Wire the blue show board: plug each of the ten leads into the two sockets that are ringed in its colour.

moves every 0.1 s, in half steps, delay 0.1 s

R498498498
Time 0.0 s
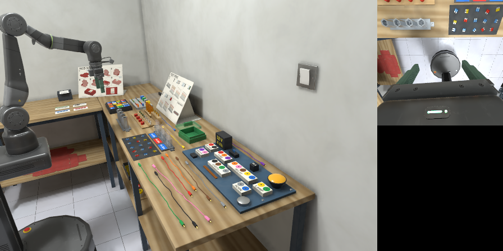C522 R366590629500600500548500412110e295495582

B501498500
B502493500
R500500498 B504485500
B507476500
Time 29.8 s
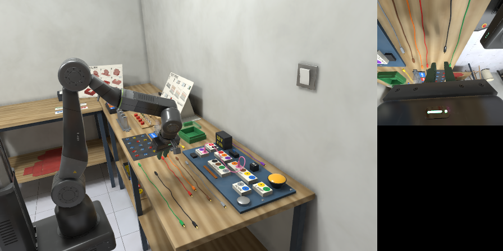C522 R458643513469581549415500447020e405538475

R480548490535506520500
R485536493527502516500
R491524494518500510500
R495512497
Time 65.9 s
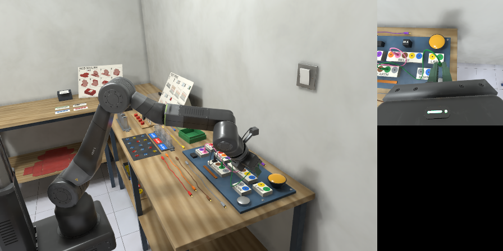C522 R556636464554577533553500415009e440555464

R531554525
R524546520
R519540514
R514532511
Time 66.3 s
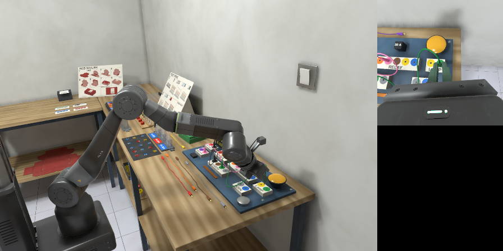C522 R562647468554578533553500415009e447561465

R510524508500500498500
R505512505
R499504504
hold
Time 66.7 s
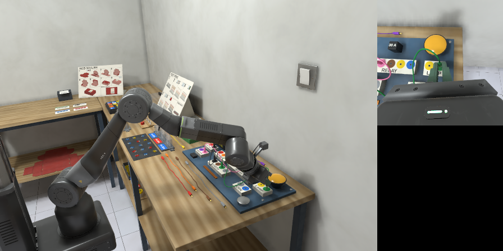C522 R564651470554577533553500415009e450563466

R498498502
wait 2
R498502502
R497506503
R497508503
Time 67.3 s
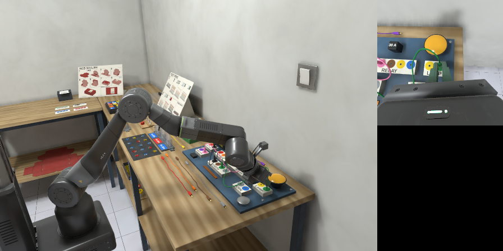C522 R564651470554577533553500415009e450564466

R498510502
R498516500
R498524500
R498530500
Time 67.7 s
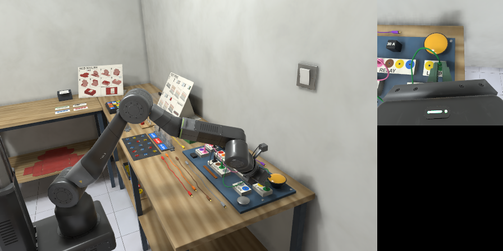C522 R564653470555577534553499415009e451564466

R498532500
hold
R498518500
R498508500
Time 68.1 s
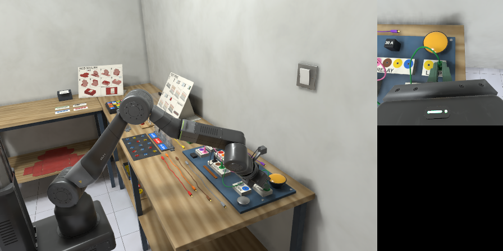C522 R564655470556576534553499415010e451565465

R498502500
hold
hold
R498498500500500498500
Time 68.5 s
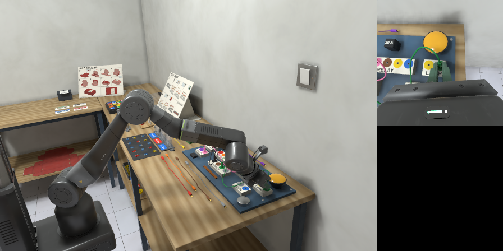C522 R564655470554577534553500415009e451565466

hold
R498498500500500500500
hold
R498498500500500500511
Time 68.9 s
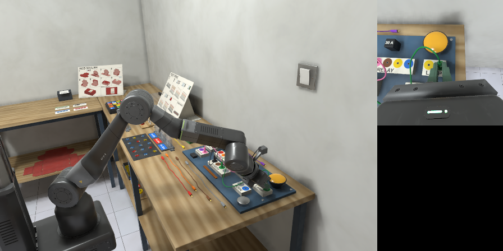C522 R564655470555577534553500415009e451565466

hold
hold
hold
hold
hold
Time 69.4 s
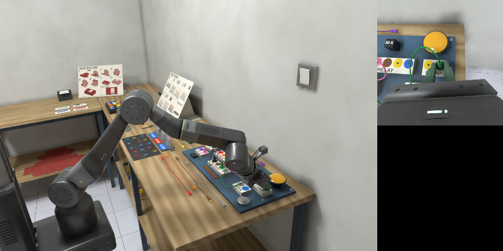C522 R564655470555576534553500415020e451565465

R492490498498500502500
R478472489497502503500
R460448477497500503500
R442420465494500507500
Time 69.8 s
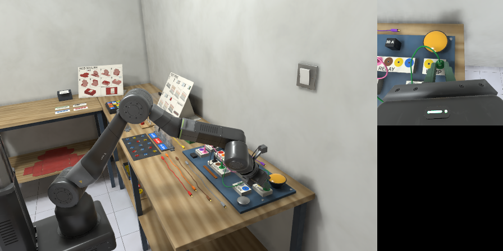C522 R561651468553578533553500415020e447561465

R429408460491494514500
R420408464485484521500
R417430476478472528500
R425462496473458533500
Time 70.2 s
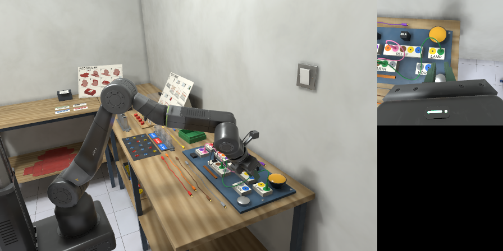C522 R546633461542586530559499419020e435552464

R438490511469448532500
R447506519465442529500
R446512523464442525500
R446514525463442521500
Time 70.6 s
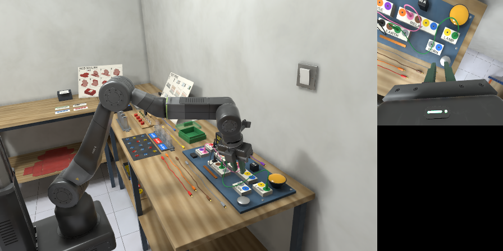C522 R534632463512598518585499447020e437553469

R448512524462442516500
R448512524459442512500
R448514524458442505500
R448514524459442501500
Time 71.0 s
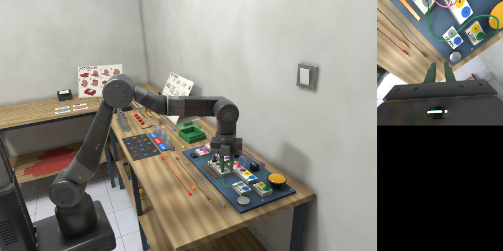C522 R523635468500600491599499488020e433551477

R450514522458444497500
R450518522455446492500
R451528520452452488500
R453542519450462483500
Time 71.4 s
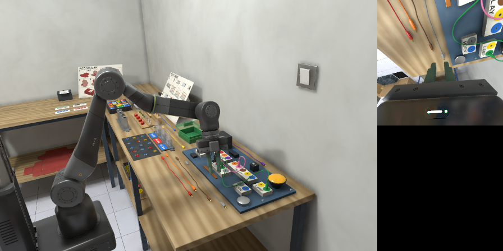C522 R513639472512591461596499529020e422546484

R462550516451474481500
R470552514455486480500
R479548510463494482500
R485538505473496484500
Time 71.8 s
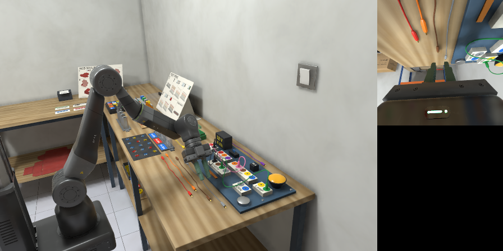C522 R505649476531571436590500544020e423548492

R489524502482498490500
R494510501491500496500
hold
hold
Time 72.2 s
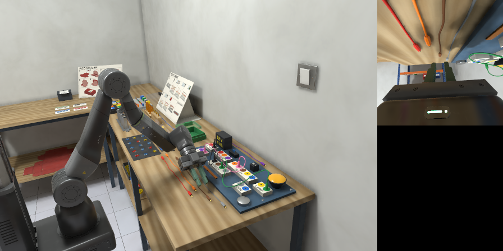C522 R504654476536561429589500545020e426551496

hold
R505514485498504498500
R512530472497508497500
R515536470496508499500
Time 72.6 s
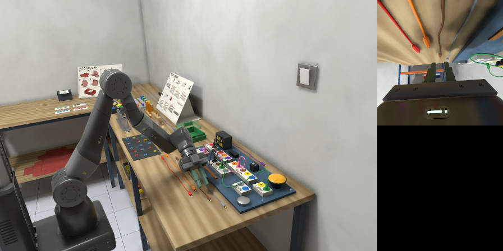C522 R505657474535559427590500543020e430553496

R511530476496506499500
R509524479
R506518483498502498500
R505514487
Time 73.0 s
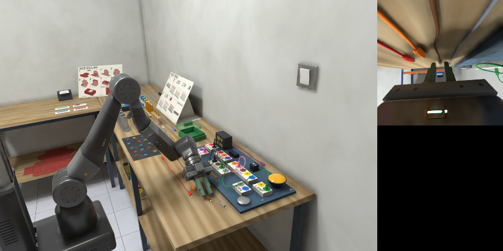C522 R508663469533558425592500540020e436557496

R502510490
hold
hold
R501504494500500500480
hold
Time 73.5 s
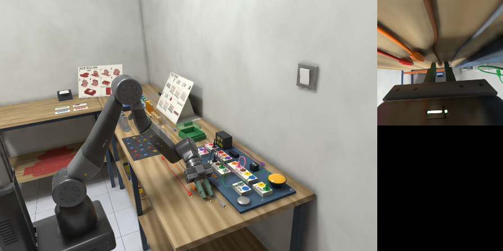C522 R508663469533557425592500540021e437558496

hold
hold
hold
hold
R498494500507502504500
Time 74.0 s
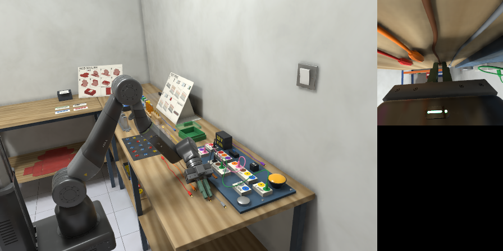C522 R508663468533557425592500540010e437558496

R497478503521504509500
R496456511534512513500
R497442522548520516500
R499442535554530518500
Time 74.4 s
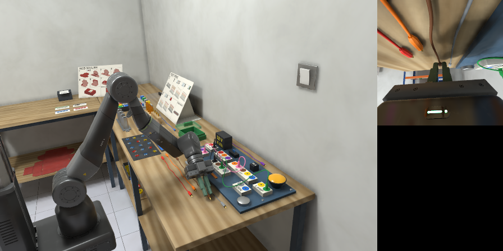C522 R508658470524572434594500534010e429551491

R499448545554538514500
R499456553553542509500
R498458555552546505500
R498460555551548501500
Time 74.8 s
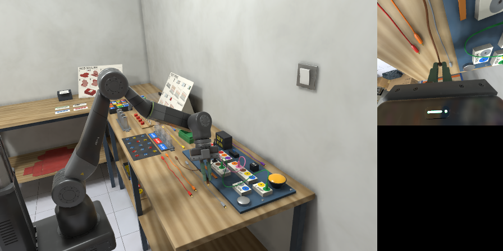C522 R508647480503593464600499507010e426549486

R498462555549548498500
R499462553548548494500
R499462553548546488500
R499462553547548483500
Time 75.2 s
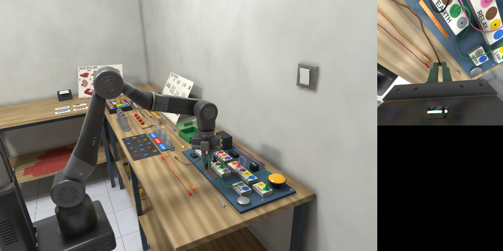C522 R508639491500600500596500471010e422545481

R499462553545548479500
R501464553542546474500
R502466556539546471500
R510482557534542473500
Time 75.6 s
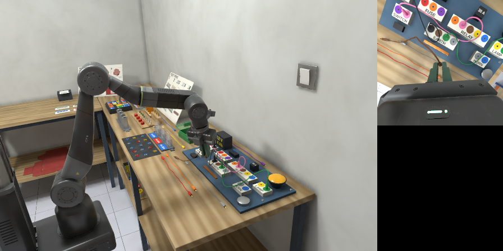C522 R509632503521594528580500440010e409540477

R522508560528536475500
R533534556518524481500
R535552546510512490500
R534558534505506495500
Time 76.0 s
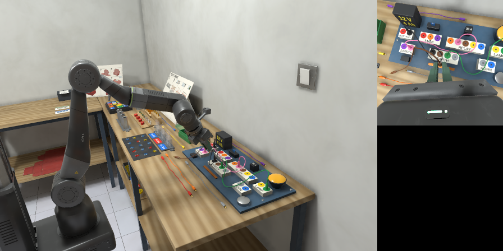C522 R514635515542583536565501424010e411541481

R529554525
R523546519
R516538514
R510530510
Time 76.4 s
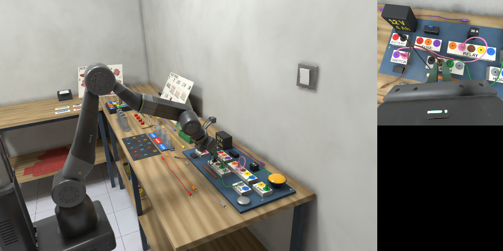C522 R520646520544582537563501422010e420545485

R507522508
R505514505
hold
hold
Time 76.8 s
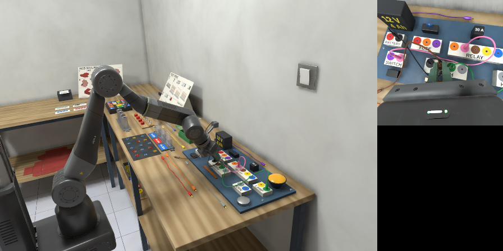C522 R522651521544582537563501423010e423547486

hold
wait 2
R498500502
hold
hold
